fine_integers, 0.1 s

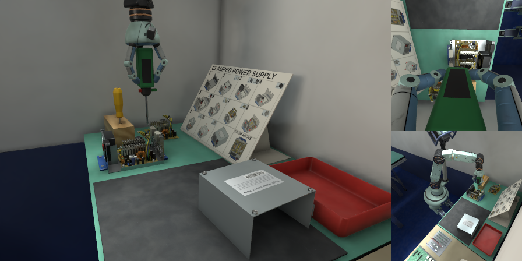R 415 209 242, 2 -3 -100, -88 47 -3, 40, tips 0 -28 146, 25 17 145, -23 12 145. Base. Camera 247 -522 330, 39 87 -31, 91 -41 1
41534,20872,24230,16091,-26965,598,3988,0,-2825,14560,2485,1653,14505,-2290,1171,14474,0,0,0

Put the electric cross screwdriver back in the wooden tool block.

41474,25269,24230,16275,-26881,560,2480,0,135,13104,-903,-474,12365,1098,-608,12187,1,10,2
